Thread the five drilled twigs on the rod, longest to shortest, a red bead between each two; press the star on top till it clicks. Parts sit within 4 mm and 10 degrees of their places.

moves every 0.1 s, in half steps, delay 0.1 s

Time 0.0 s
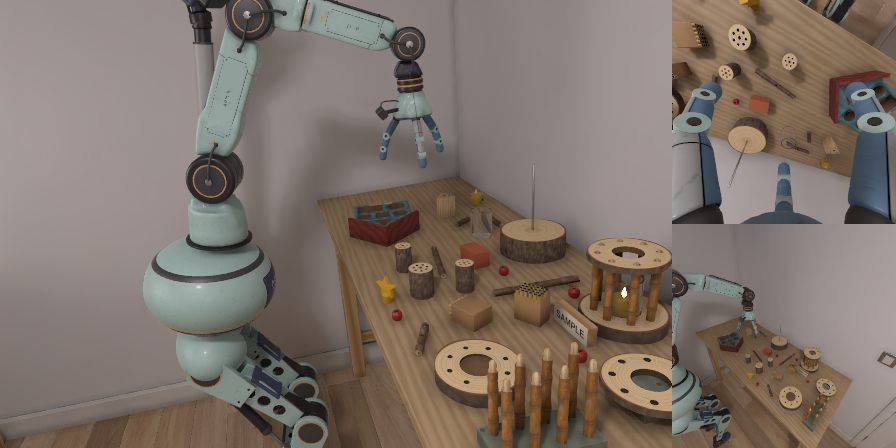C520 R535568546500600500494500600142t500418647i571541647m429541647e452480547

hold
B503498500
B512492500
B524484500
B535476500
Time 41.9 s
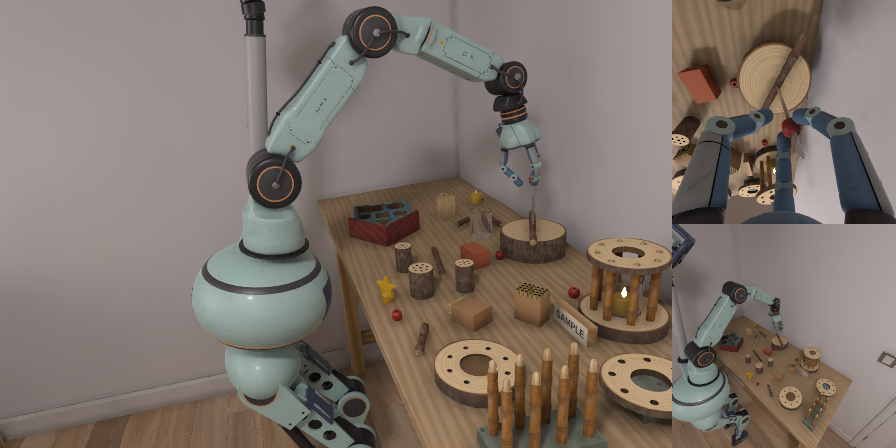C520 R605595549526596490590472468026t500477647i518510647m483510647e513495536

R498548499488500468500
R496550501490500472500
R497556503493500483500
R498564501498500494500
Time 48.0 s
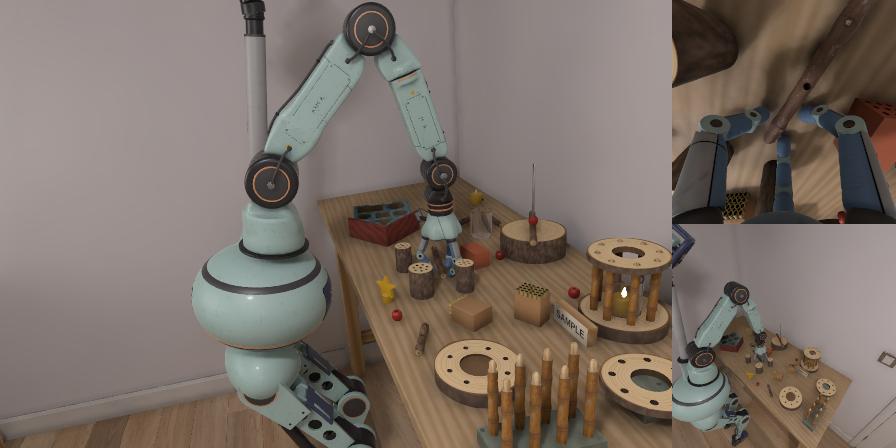C520 R546638531500600500600500495039t500473647i523514646m476514646e513495528

R496496501
R498496501
hold
hold
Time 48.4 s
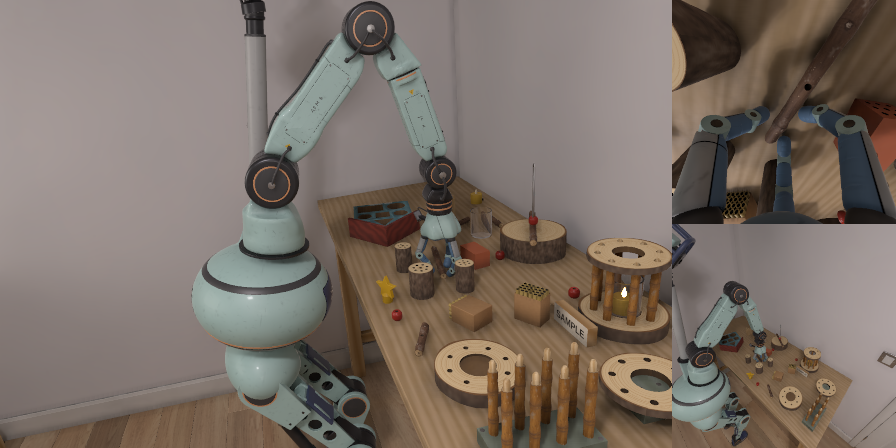C520 R546638531500600500600500495039t500473647i524514646m477514646e513494528

Rt500511500i496498500m504498500
Rt500515500
hold
Rt500507499i498499500
Rt500510498i497497500m502497500
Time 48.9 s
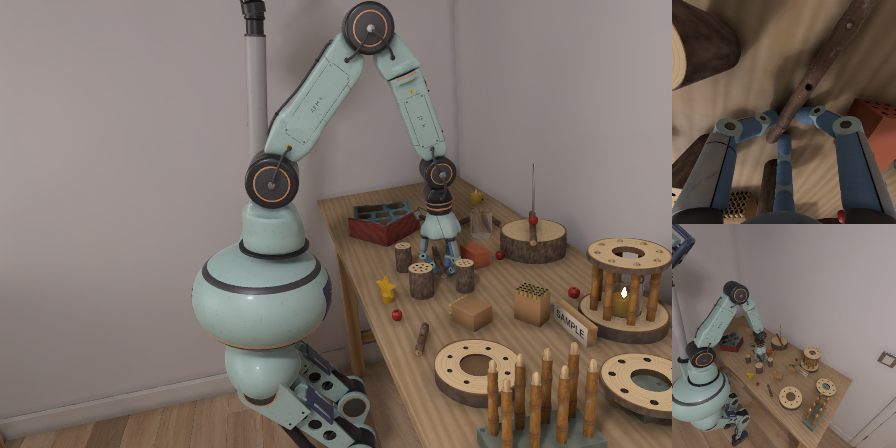C520 R546638531500600500600500495027t500484648i521513647m479513647e513494528

Rt500513497i496496500m502495500
Rt500515495i495494499m503493499
Rt500516493i495491498m504490498
Rt500516490i495489496m505488496
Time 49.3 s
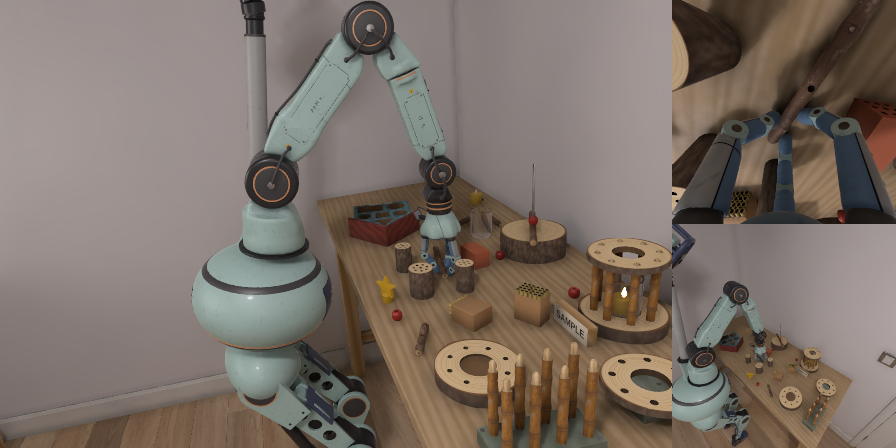C520 R545638531500600500600500496025t500487649i520514648m479514648e513494528

Rt500516488i495486494m505486495
hold
hold
R500488500
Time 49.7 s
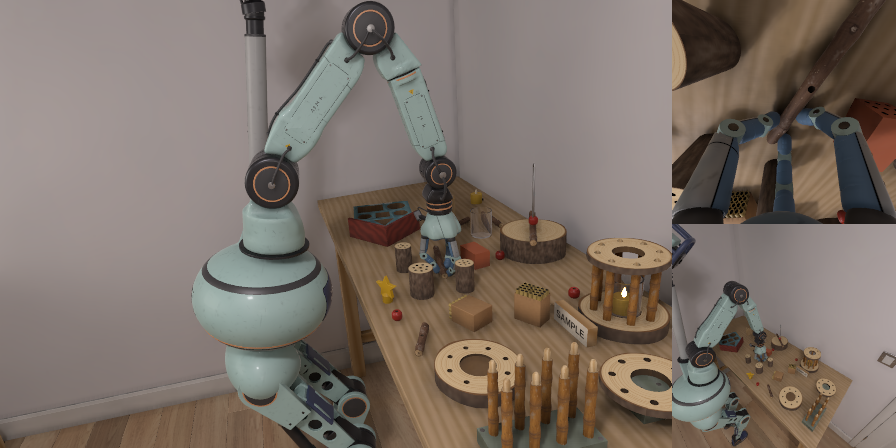C520 R546638531500600500600500495024t500486647i520513646m480512647e513494528

R500472500
R504448501
R513428502500502500500
R534418502500506500500
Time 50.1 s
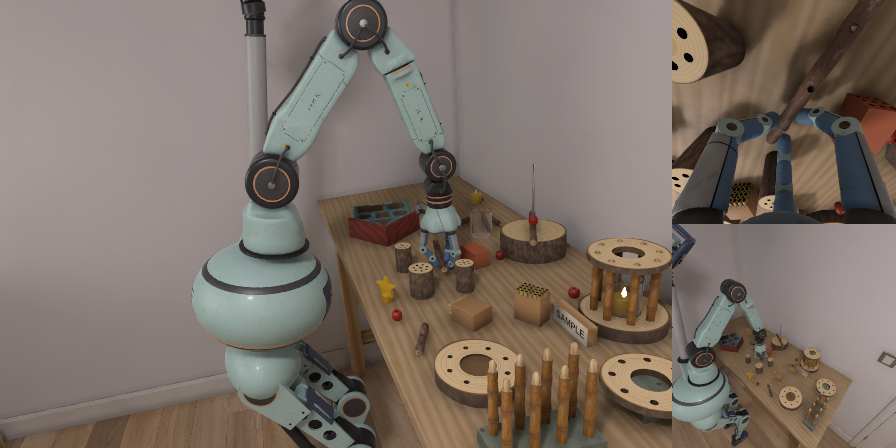C520 R546630531500600500600500495024t500486646i520512646m480512647e505488527

R553418503500508500500
R566420503501508502500
R572424504501510502500
R575426505500510500500
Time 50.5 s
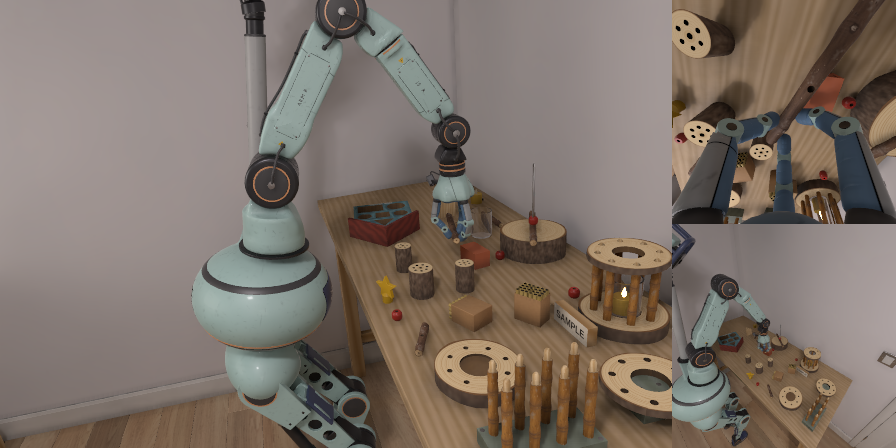C520 R558611532500600500599500489024t500486646i520512646m480512647e499485527

R573426506500510500500
R570426504500510500500
R572426504500510500500
R575426505500510500500
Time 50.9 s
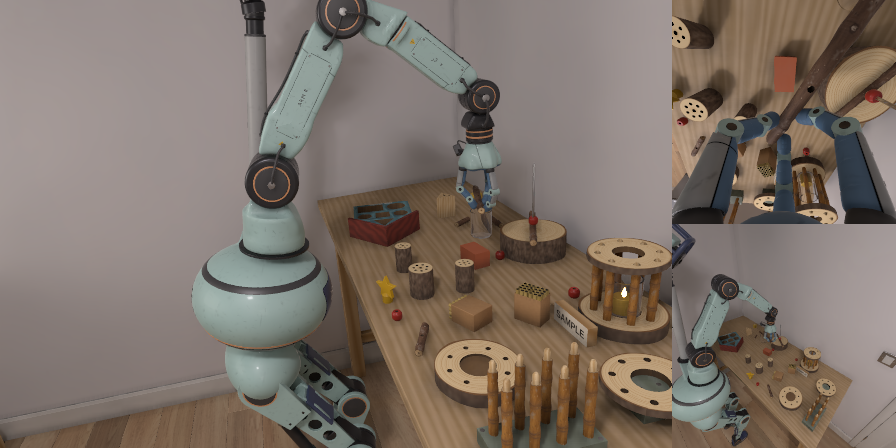C520 R574595533500600500598500481024t500486646i520512646m480512647e502486527

R573426506499510498500
R570428504499510498500
R572426504500510500500
R574426503500508500500
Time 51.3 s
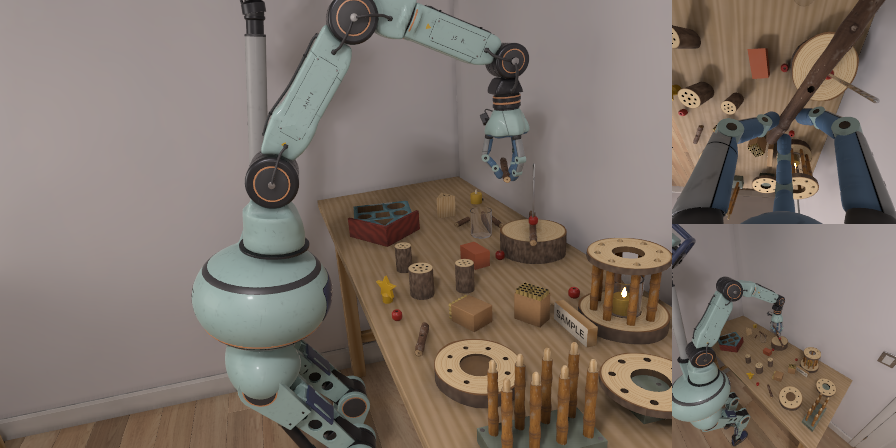C520 R590578534500600500596500474024t500486646i520512646m480512647e509491527

R572436504500508500500
R562476505500508500500
R549516504501508498500
R527534500
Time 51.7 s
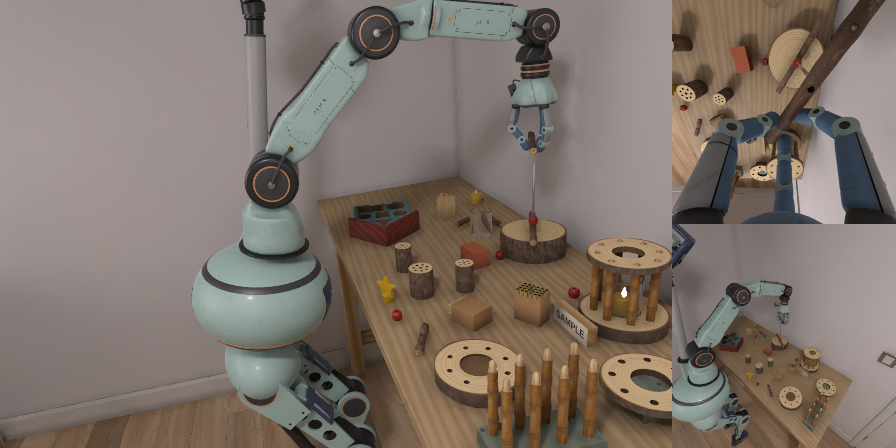C520 R604569535499600500595501468024t500486646i520512646m480512647e519500528

R508528500
R500516500500500500500
hold
R500502500
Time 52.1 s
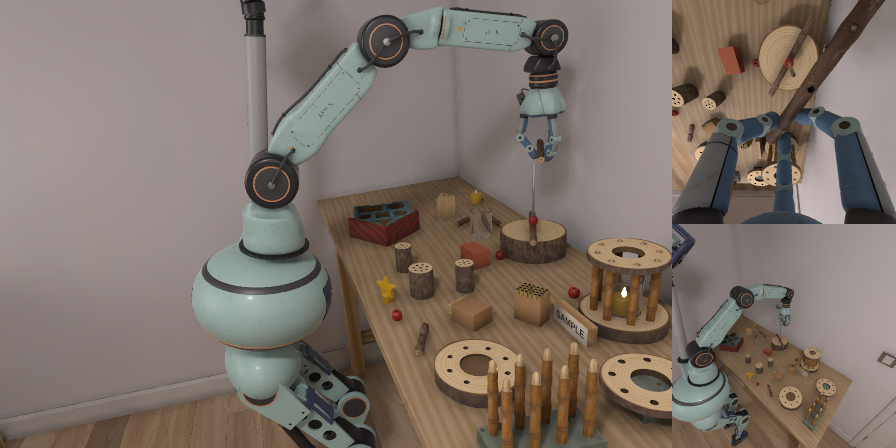C520 R607574535500600500594500466024t500486646i520512646m480512647e520502528

hold
hold
R492504502
R484508503
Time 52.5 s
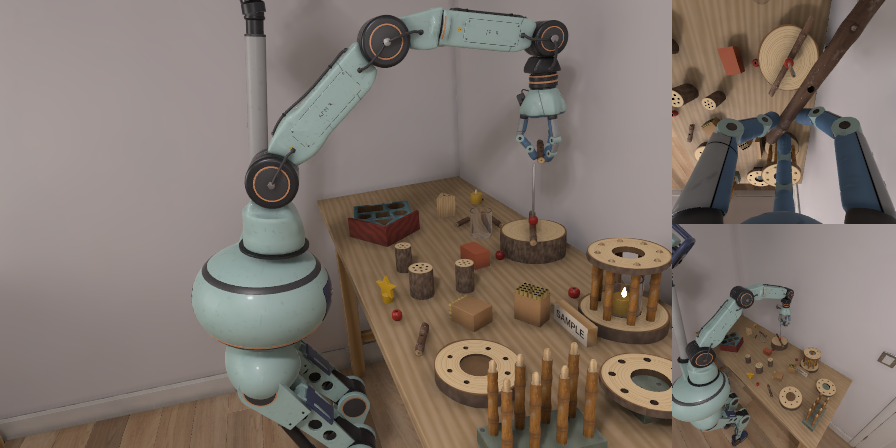C520 R606574535500600500594500466024t500486646i520512646m480512647e520501528

R482510503
R484514503
R490518503
R498520501
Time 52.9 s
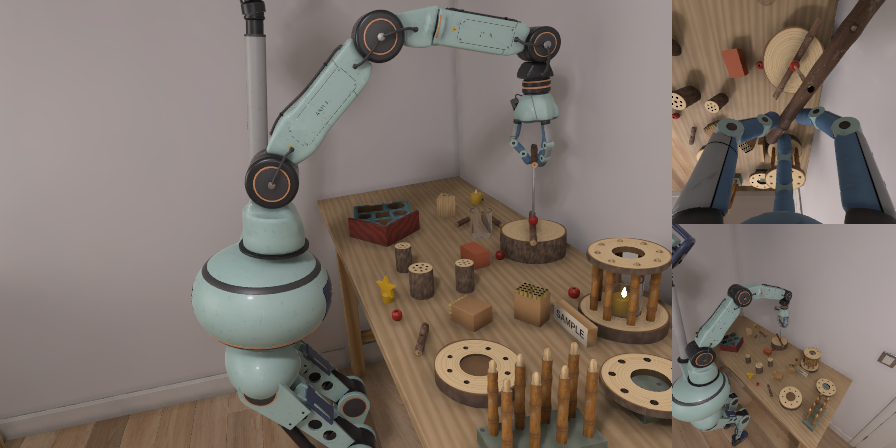C520 R603577536500600500594500466024t500486646i520512646m480512647e517499528

R500518500
R500514500
R500508500
Rt500503501i500499501m501499500
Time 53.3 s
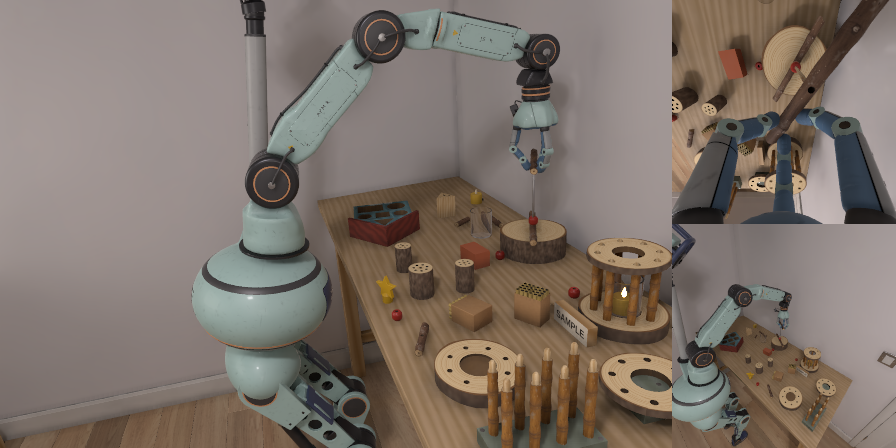C520 R603580536500600500594500466024t500486646i519513646m480512647e518499528

Rt500506500i501498501
Rt500509499i501496501m502499499
Rt500512497i500494500m503497498
Rt500513495i499491499m503494498
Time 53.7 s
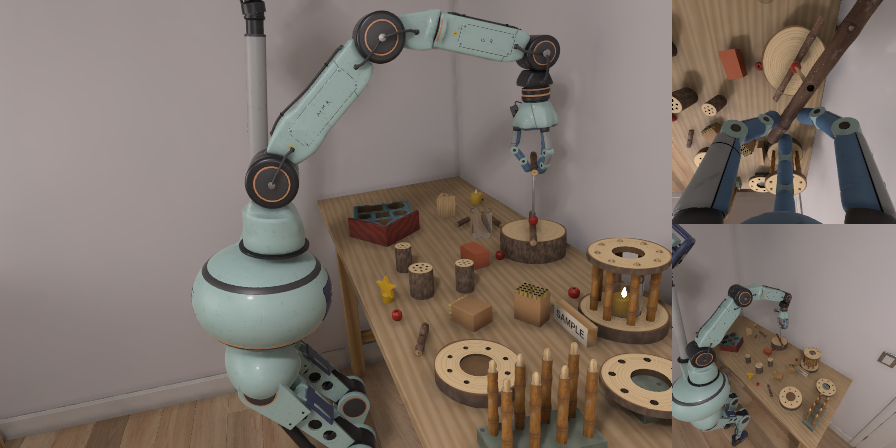C520 R603581536500600500594500466026t500487649i521514648m480515647e518499528

Rt500514492i497489497m503491497
hold
R500502500
R500510500
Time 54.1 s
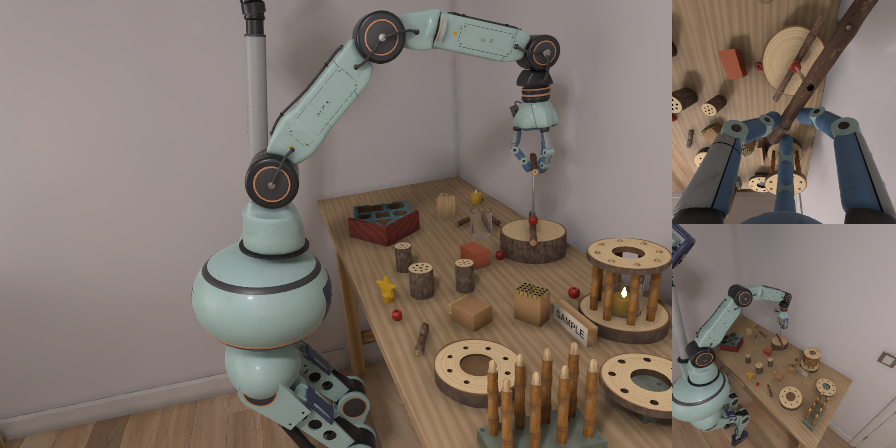C520 R603581536500600500594500466025t500487648i520514648m480514646e518499528

R498524501
R500542500t500502498i499496498m500495500
R500558500t500503496i498494497m500492500
R500570500t500505495i498492496m500490500
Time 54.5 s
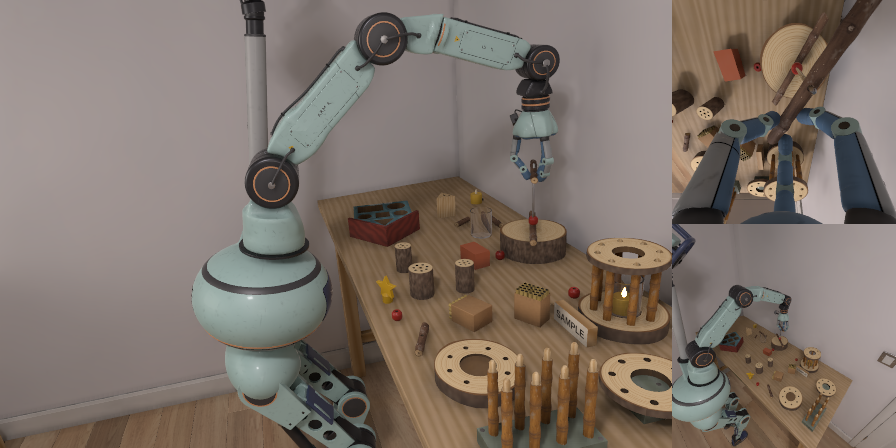C520 R603589536500600500594500466026t500485648i520513647m479512647e520501528

R500570500t500509494i498491496m502490499
R500570500t500513494i498490497m503492498
R500570500t500518494i499490499m504494497
R500562500
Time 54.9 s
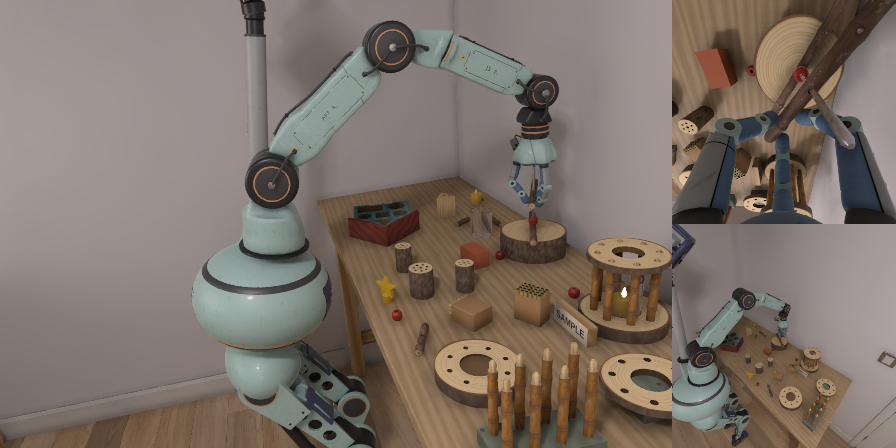C520 R603605536500600500594500467025t500484647i520512646m480511647e524506529

R500550500
R500534500t500504498i499499500m501499499
R500522500t500506497i499497500m501498498
R500510500t500508496i498496500m501497498
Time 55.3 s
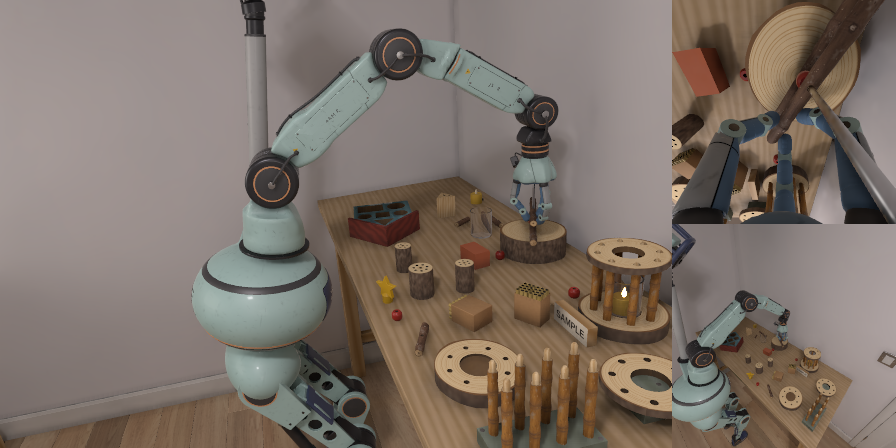C520 R603613536500600500594500467026t500485648i520514647m480513647e526509529

Rt500510495i498493499m501494498
Rt500512494i497491498m502492498
Rt500514493i497489497m502490498
Rt500511495i497492498m502492499
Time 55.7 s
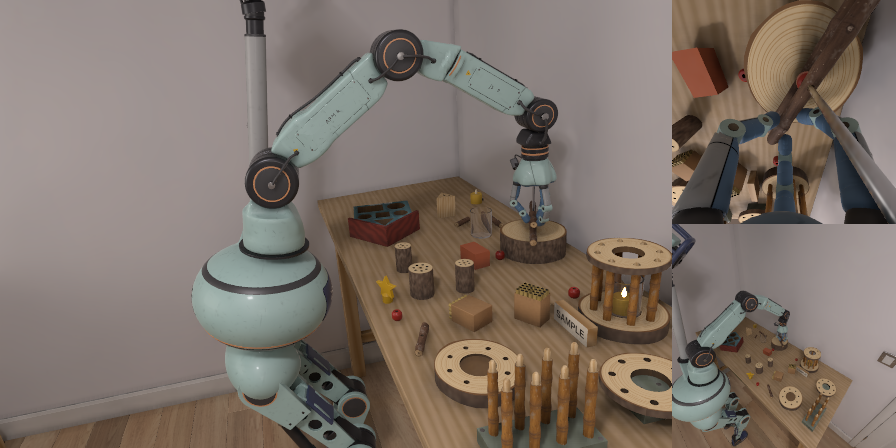C520 R603613536500600500594500467025t500486647i520513647m480513646e527509529

Rt500504499i499497500m501498500
Rt500499500i501501500m499501500
Rt500497500i503502500m497502500
Rt500495499i505503499m495503499
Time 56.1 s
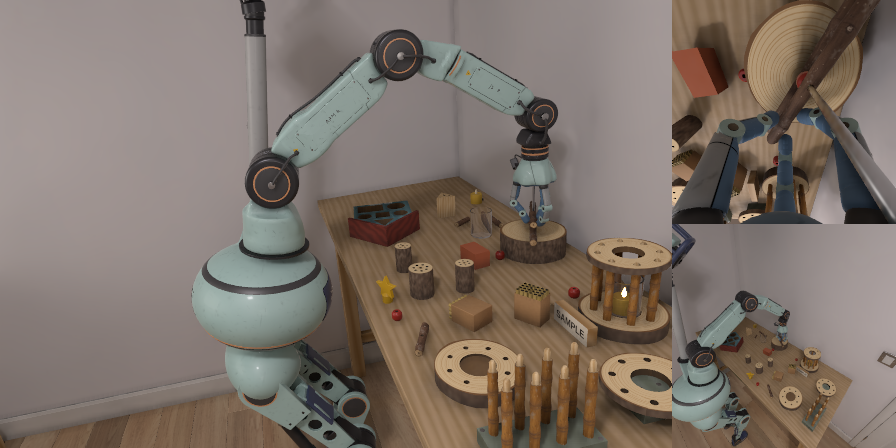C520 R603613536500600500594500467028t500484648i521515648m479514647e527509529

Rt500486499i508503499m491504500
Rt500489499i505501499m494502500
Ri500498500m499499501
Rt500499500i497497500m504497500
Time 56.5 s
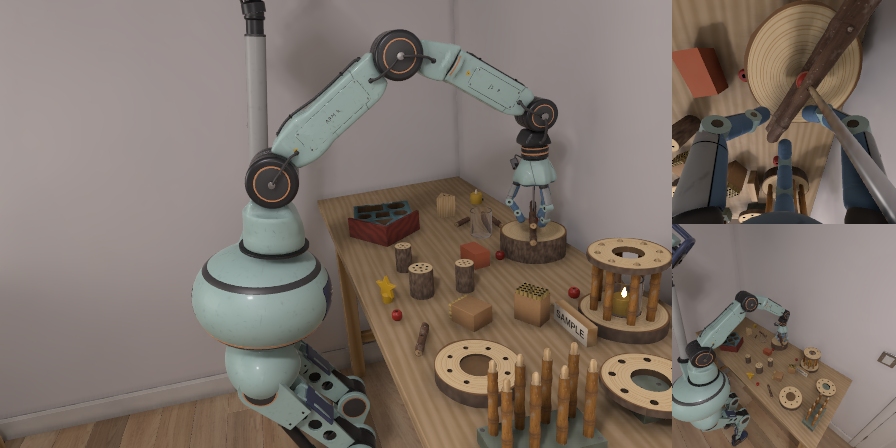C520 R603613536500600500594500467045t500472647i527516647m472517647e527509529

Rm504497500
R500496500t500497500i502501500m499500500
R500484500
R499466498t500497500
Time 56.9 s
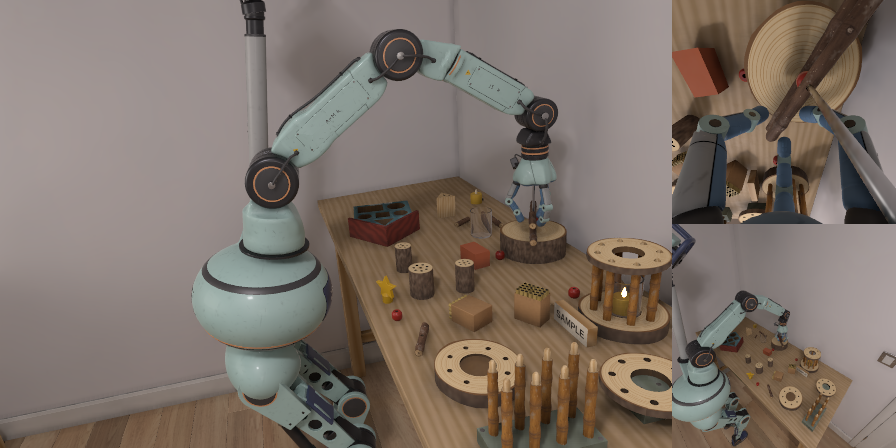C520 R603612536500600500594500467044t500470647i526515647m474516647e526508529

R498448494
R493442477
R485450448500502500500
R485472429500510500500
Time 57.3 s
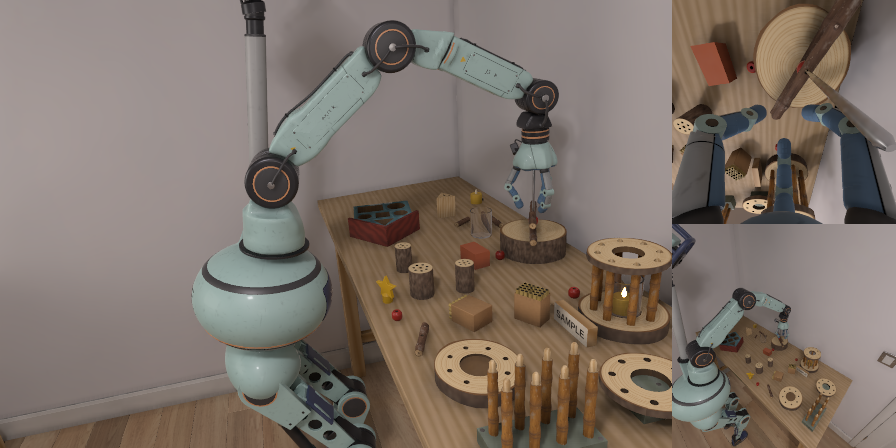C520 R601601530500600500594500466047t500469647i527516647m473516647e521503526

R495500426500522500500
R505522432498530501500
R509534433498532501500
R510536435500532500500
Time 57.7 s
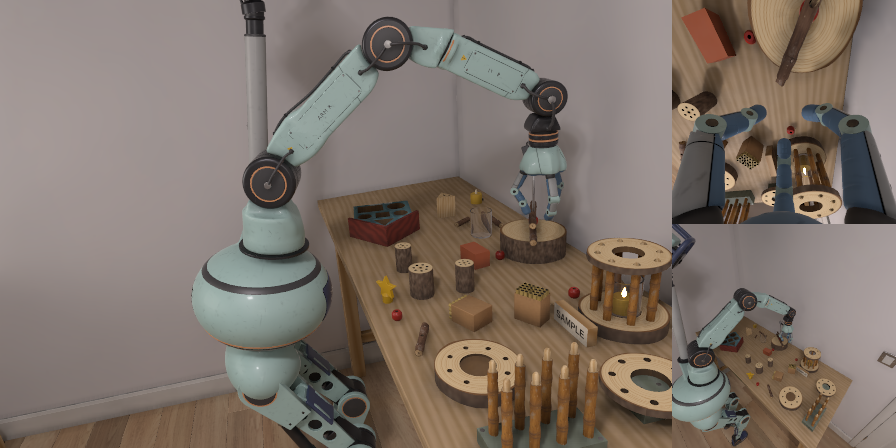C520 R601604514500600500585500448047t500469647i527516647m473516647e523504520

R508536435500534500500
R510538435500534500500
R510538435500534500500
R508536437500532500500
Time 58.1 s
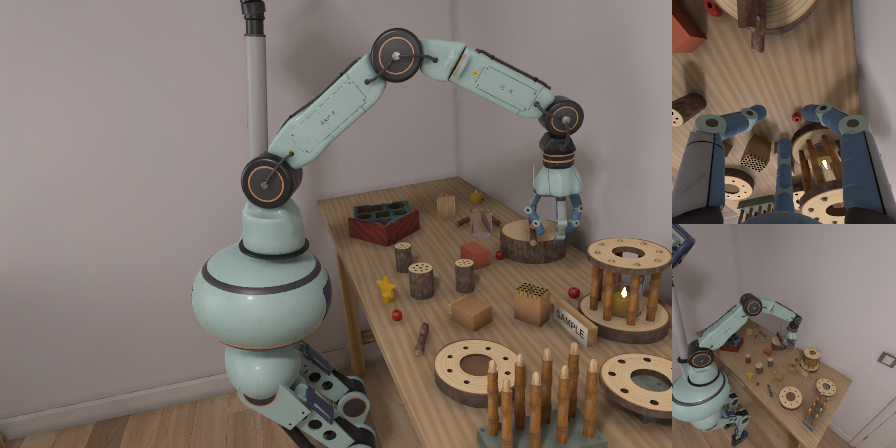C520 R603612500500600500569501428047t500469647i527516647m473516647e527510513

R508532443500528500500
R507528454498524501500
R505518469498516499500
R503508482499508498500
